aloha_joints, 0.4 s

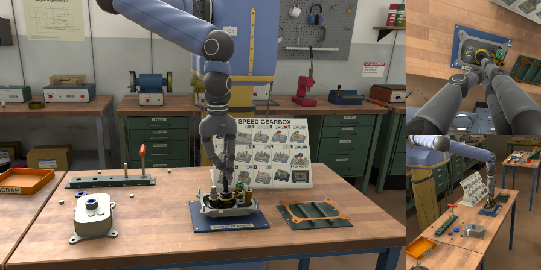R joints 94 31 -113 91 -67 5 45, 818 -165 170, -1 6 -100, -24 97 6, 0, tips 0 22 172, 15 28 191, -15 28 192. Torso joints 917. Base. Camera 1659 -272 552, -95 6 -31, 6 100 2
[1.636, 0.545, -1.968, 1.584, -1.163, 0.087, 0.793, 0.00, 0.000, 0.022, 0.172, 0.015, 0.028, 0.191, -0.015, 0.028, 0.192, 0.917, 0.000, 0.000, 0.000]

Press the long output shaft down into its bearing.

[1.631, 0.533, -1.968, 1.572, -1.162, 0.083, 0.794, 0.00, 0.000, 0.044, 0.152, 0.015, 0.014, 0.190, -0.015, 0.017, 0.191, 0.917, 0.000, 0.000, 0.000]
